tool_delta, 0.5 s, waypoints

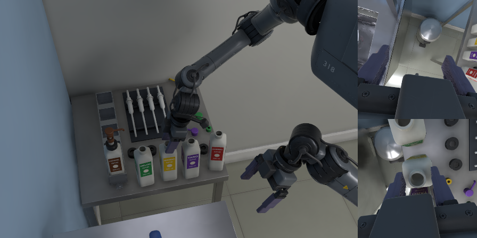R -33 1285 919, -29 96 -6, -22 0 98, 46. L 202 1059 603, -47 87 -16, -31 0 95, 94. Base. Camera 2243, 0 78 62, 100 0 0

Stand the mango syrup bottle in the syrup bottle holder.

R500500500500500501460 B500500500
